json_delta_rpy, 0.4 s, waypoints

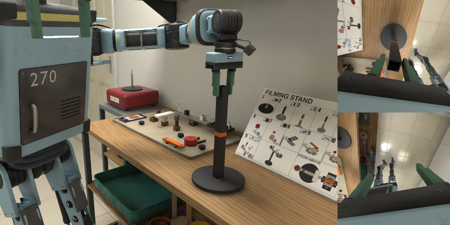R 373 -216 494, 0 0 -100, 0 -100 0, 110. L 561 229 313, -1 0 -100, -50 -86 1, 43. Base. Camera 838 -638 498, -46 85 -27, 88 48 0

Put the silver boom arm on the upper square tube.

{"right": {"position": {"x": -0.3, "y": -0.2, "z": 0.1}, "rotation": {"roll": 0.0, "pitch": -0.1, "yaw": 0.0}}, "left": {"position": {"x": -4.0, "y": 7.3, "z": 43.4}, "rotation": {"roll": -0.1, "pitch": -0.1, "yaw": 5.5}}, "base": {"forward": 0.0, "left": -0.2, "turn_left": 0.0}}
